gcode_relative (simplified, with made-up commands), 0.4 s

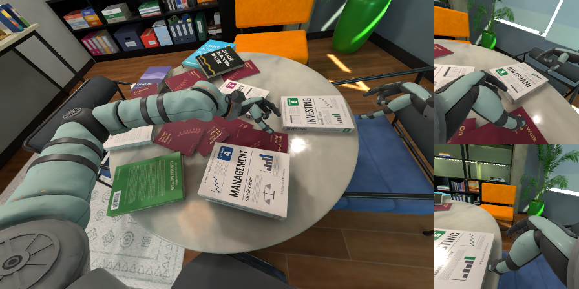R 682 -169 798, 17 65 -74, 99 -10 14, 41, tips 13 3 105, 13 76 106, 5 37 63. L 570 41 797, -16 -81 -56, -99 10 14, 41, tips 13 -3 104, 13 -76 105, 5 -37 62. Base. Head 24 36. Camera 275 35 1133, 45 32 -83, 37 -92 -16

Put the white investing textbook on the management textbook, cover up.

T1 G91 G1 X0.1 Y0.1 Z-25.7 A0.0 B0.0 C0.0 S40.0
T2 G91 G1 X0.0 Y-0.5 Z-25.8 A0.0 B0.0 C0.0 S40.6
